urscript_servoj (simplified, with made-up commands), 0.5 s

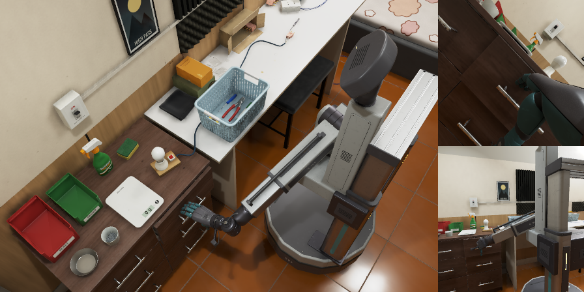R joints -75 68 145 -73 -62 98, 392 591 632, 48 -1 -88, 86 17 47, 93, tips 15 -25 115, 21 118 110, 4 122 113, -13 121 109, -29 116 87. Torso joints 497. Camera -231 1072 2332, 38 -42 -82, -79 -61 -5
servoj([-1.3025, 1.1786, 0.145, -1.2732, -1.0824, 1.7087])
rq_move(0)
set_thumb([0.015, -0.025, 0.115])
set_index([0.021, 0.118, 0.110])
set_middle([0.004, 0.122, 0.113])
set_ring([-0.013, 0.121, 0.109])
set_little([-0.029, 0.116, 0.087])
set_torso([0.497])

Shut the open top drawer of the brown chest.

servoj([-1.2384, 1.1779, 0.156, -1.3107, -1.0275, 1.7045])
set_thumb([0.015, -0.026, 0.115])
set_middle([0.004, 0.121, 0.113])
set_ring([-0.014, 0.126, 0.107])
set_little([-0.029, 0.115, 0.087])
